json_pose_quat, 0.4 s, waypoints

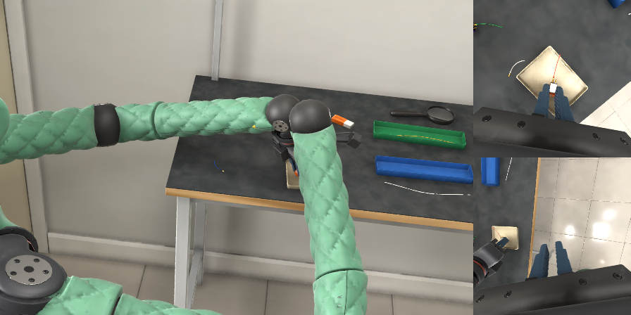R 791 -251 1008, 32 0 -95, -42 -90 -14, 14. L 906 -75 880, 34 -3 -94, -10 -100 0, 11. Camera -265 -1127 2112, 53 59 -61, 77 -63 7
{"right": {"position": [0.791, -0.251, 1.008], "rotation": [0.036, -0.961, 0.224, -0.160], "gripper": 0.014}, "left": {"position": [0.906, -0.075, 0.880], "rotation": [0.006, 0.984, -0.048, 0.173], "gripper": 0.011}}

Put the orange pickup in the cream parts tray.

{"left": {"position": [0.907, -0.075, 0.871], "gripper": 0.024}}
